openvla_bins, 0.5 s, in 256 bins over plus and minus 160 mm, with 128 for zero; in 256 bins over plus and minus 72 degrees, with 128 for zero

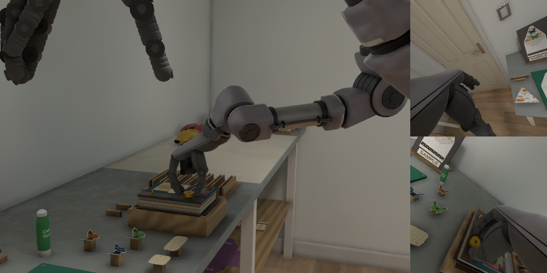R -39 120 1046, -1 98 19, -91 -9 40, 29, tips 15 24 125, 22 69 125, 5 69 125, -11 41 65, -27 38 58. L -95 -60 395, -1 98 19, 98 -2 21, 96, tips 15 12 123, 26 -105 124, 5 -106 125, -16 -106 122, -40 -102 103. Base. Camera 407, 1 -98 -18

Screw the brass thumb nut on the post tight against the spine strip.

128 129 126 130 27 109 77 128 128 128 128 128 128 128 128 128 128 128 128 128 128 128 128 128 128 128 128 128 255 128 128 128 128 128 128 128 128 128 128 128 128 128 128 128 128 128 128
